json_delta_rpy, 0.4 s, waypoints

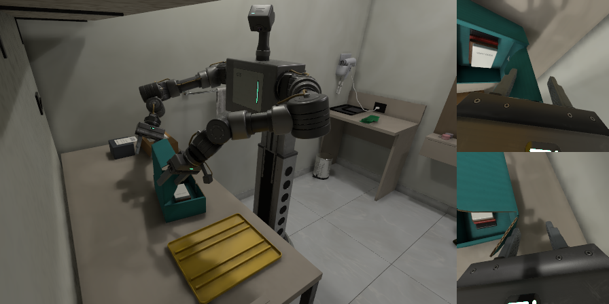R 618 -49 177, 47 46 -75, 88 -22 42, 52. L 617 206 175, 48 -46 -75, 88 24 41, 64. Base. Camera 867 902 633, -52 -74 -43, -82 57 2

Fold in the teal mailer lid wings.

{"right": {"position": {"x": 20.4, "y": 7.8, "z": -2.4}, "rotation": {"roll": 19.0, "pitch": 14.5, "yaw": 16.0}, "grip": 0.58}, "left": {"position": {"x": 20.2, "y": -7.2, "z": -2.7}, "rotation": {"roll": -18.9, "pitch": 14.4, "yaw": -16.2}}}
